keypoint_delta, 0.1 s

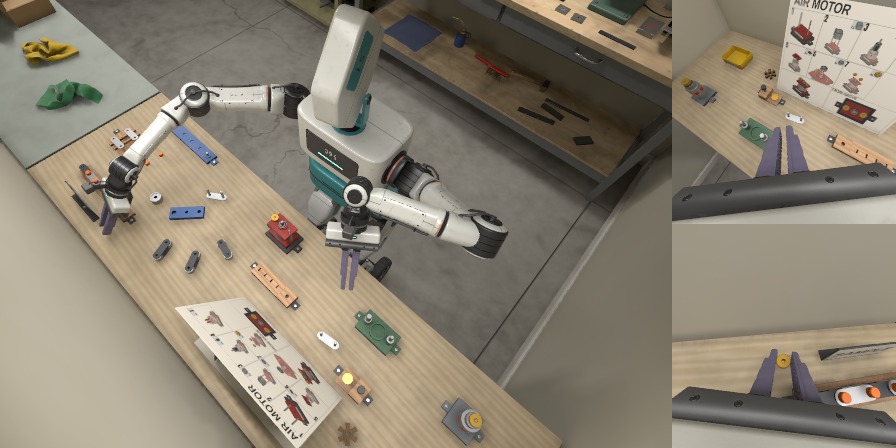R -718 1099 576, -51 80 -32, -53 0 85, 25. L 60 928 330, -5 82 -57, -100 0 10, 9. Base. Camera 1151, 3 88 48, 100 -3 0

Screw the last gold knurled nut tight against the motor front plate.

R519463500498500504503500493 L500500500495500501504500500 B500500500
